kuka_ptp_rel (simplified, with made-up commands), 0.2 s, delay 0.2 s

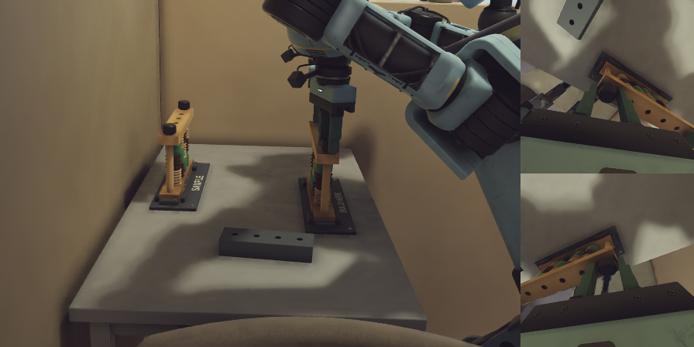R joints 132 21 -91 92 -79 93 -130, 512 -63 176, 0 0 -100, 35 -93 0, 37. L joints -22 143 64 126 115 -73 129, 385 145 176, 0 0 -100, 77 -64 0, 37. Torso joints 368. Base. Camera -129 1238 504, 50 -81 -31, -85 -53 3

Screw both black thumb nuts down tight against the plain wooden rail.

R: PTP_REL {A1 -0.11, A2 0.03, A3 -0.03, A4 0.02, A5 -0.09, A6 -0.09, A7 -0.19}
R: GRIP(16.6)
L: PTP_REL {A1 0.01, A2 0.02, A3 -0.03, A4 -0.02, A5 0.04, A6 0.02, A7 0.19}
L: GRIP(16.9)
